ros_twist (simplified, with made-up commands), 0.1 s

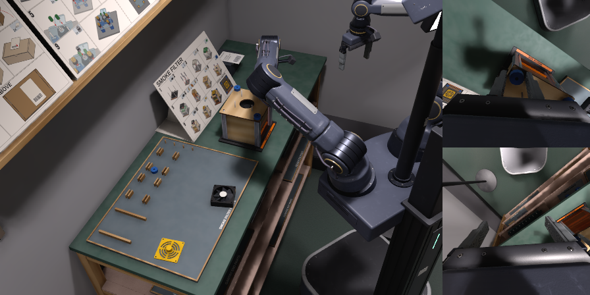R 362 -106 328, 0 0 -100, 0 100 0, 110. L 546 146 175, -1 0 -100, -88 48 0, 36. Base. Camera -674 1019 1345, 64 -33 -70, -52 -85 -7

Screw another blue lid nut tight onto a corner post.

right_twist: {linear: {x: 0.000, y: 0.000, z: 0.000}, angular: {x: 0.00, y: 0.00, z: 0.00}}
right_gripper: {position: 0.110}
left_twist: {linear: {x: -0.006, y: 0.002, z: -0.007}, angular: {x: 0.00, y: 0.00, z: 2.05}}
left_gripper: {position: 0.036}
cmd_vel: {linear: {x: 0.000, y: 0.000}, angular: {z: 0.00}}
